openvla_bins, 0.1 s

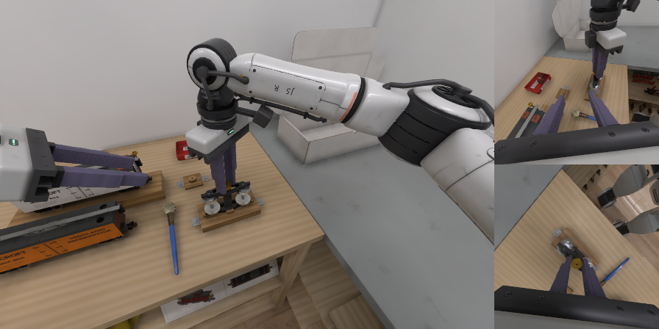R -50 45 455, 0 75 67, -55 56 -63, 25. L -223 12 371, 55 12 82, 70 47 -54, 56. Base. Camera 452, 0 -75 -67

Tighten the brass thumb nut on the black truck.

128 128 128 128 159 155 0 128 128 128 128 128 128 112 128 128 128
